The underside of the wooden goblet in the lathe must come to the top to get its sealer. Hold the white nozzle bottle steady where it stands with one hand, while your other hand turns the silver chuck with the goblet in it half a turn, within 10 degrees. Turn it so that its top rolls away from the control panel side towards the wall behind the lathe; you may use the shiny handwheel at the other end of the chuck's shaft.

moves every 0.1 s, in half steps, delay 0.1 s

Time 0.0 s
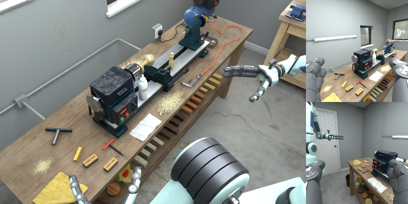C548 R594682446408507461461505592152t500408677i515590678m485590678e676621406 L468670332479507597598500521153t500592677i515409678m485409678e523593297

hold
R493502504500502498500t500504500i500497500m500497500 L496504507501502502500t500496500i500504500m500504500
R481506510501502496500t500507500i500493500m500493500 L489510520501504504500t500493500i500508500m500508500
R468512515501504494500t500510500i500490500m500490500 L479518536502508509500t500490500i500510500m500510500
R456518522502508492500t500510500i500490500m500490500 L473526553504512511500t500490500i500510500m500510500
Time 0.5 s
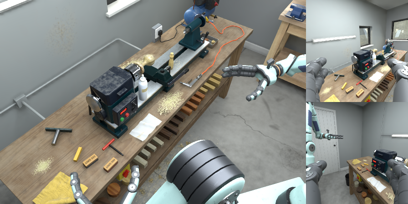C548 R591683448408509462462505593148t500414677i515584679m485584679e675621407 L467671335481506598598503519148t500586677i515416678m485416678e521594297

R442524529503510488500t500509499i500490499m500490499 L465534568505514515500t500491500i500510500m500510500
R428528536504512484500t500507499i500490499m500490499 L456542580506518520500t500493500i500504500m500504500
R421530539504514484500t500506500i500490500m500490500 L452546589507520522500t500497500i500499500m500499500
R419532538504514484500t500506500i500490500m500490500 L451546593507520522500t500499502i500504501m500504501
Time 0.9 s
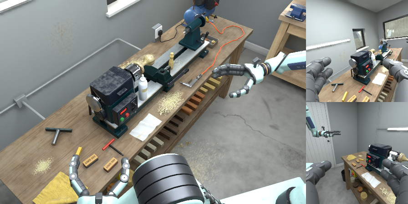C548 R578689455407518469470507595123t500425676i515571678m485571678e667622409 L459679351494500600599515506127t500575677i515426678m485426678e506599293

R420532541506514485500t500507500i500489500m500489500 L454544592508518520500t500504500i500501500m500501500
R420532541506514483500t500508500i500489500m500489500 L456544592507518522500t500500499i500502499m500502499
R419532538504516482500t500508500i500489500m500489500 L453546594507518522500t500495500i500502500m500502500
R419532538504516484500t500508500i500495500m500495500 L453546594505518522500t500485501i500509501m500509501
